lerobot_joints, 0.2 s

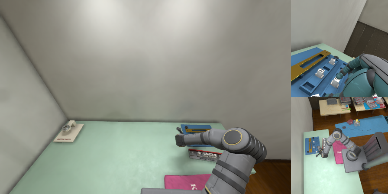R joints 48 52 43 121 56 -72 -6, 488 -177 873, 45 -20 -87, 5 -97 24, 21, tips 13 16 105, 13 63 105, 5 37 62. Torso joints 588. Base. Camera 27 161 1576, 81 3 -58, 3 -100 0
{"j1.pos": 48.5, "j2.pos": 52.5, "j3.pos": 43.3, "j4.pos": 120.5, "j5.pos": 55.5, "j6.pos": -72.1, "j7.pos": -5.9, "grip.pos": 26, "thumb_x.pos": 13.0, "thumb_y.pos": 15.8, "thumb_z.pos": 104.6, "index_x.pos": 12.9, "index_y.pos": 62.8, "index_z.pos": 105.0, "middle_x.pos": 5.3, "middle_y.pos": 36.7, "middle_z.pos": 62.1, "t1.pos": 587.7, "forward.pos": 0.0, "left.pos": 0.0, "turn_left.pos": 0.0}

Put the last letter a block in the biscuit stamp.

{"j1.pos": 48.4, "j2.pos": 55.0, "j3.pos": 47.9, "j4.pos": 112.7, "j5.pos": 68.8, "j6.pos": -72.2, "j7.pos": -12.5, "grip.pos": 27, "thumb_x.pos": 13.1, "thumb_y.pos": 15.2, "thumb_z.pos": 104.5, "index_x.pos": 12.9, "index_y.pos": 62.8, "index_z.pos": 104.9, "middle_x.pos": 5.3, "middle_y.pos": 36.9, "middle_z.pos": 61.9, "t1.pos": 588.1, "forward.pos": -0.1, "left.pos": 0.1, "turn_left.pos": 0.0}
